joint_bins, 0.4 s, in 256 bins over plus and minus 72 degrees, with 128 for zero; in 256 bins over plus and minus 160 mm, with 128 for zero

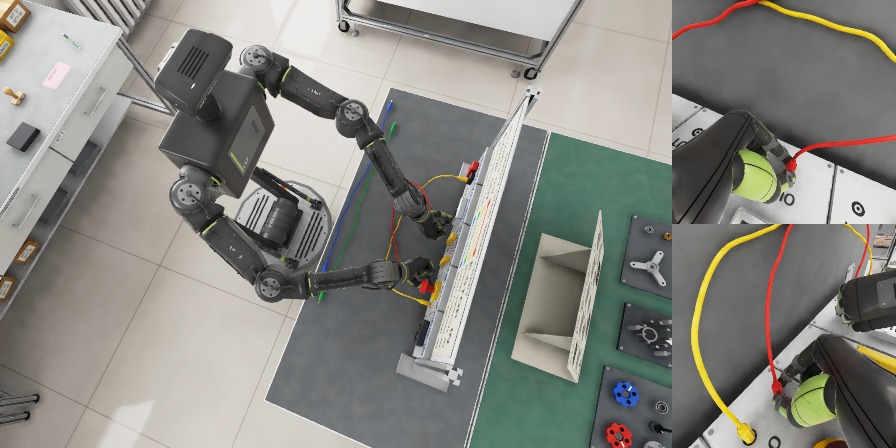R joints 66 25 -64 60 67 -46 -88, 718 -164 75, 77 -22 -60, 0 94 -35, 0, tips 13 37 123, 16 57 126, 6 45 63, -10 43 56, -22 42 51. L joints 80 -4 -93 36 55 -58 -69, 714 51 74, 72 55 -42, -3 63 77, 0, tips 12 -36 124, 17 -55 127, 7 -45 63, -10 -43 56, -22 -42 51. Torso joints 439. Base. Camera 605 -412 1290, -17 26 -95, 93 36 -7

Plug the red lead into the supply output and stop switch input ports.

129 125 129 121 131 128 123 1 128 128 128 128 128 128 128 128 128 128 128 128 128 128 128 128 122 130 115 130 132 121 0 128 129 128 128 130 126 128 128 128 127 128 127 128 128 128 128 128 128 128
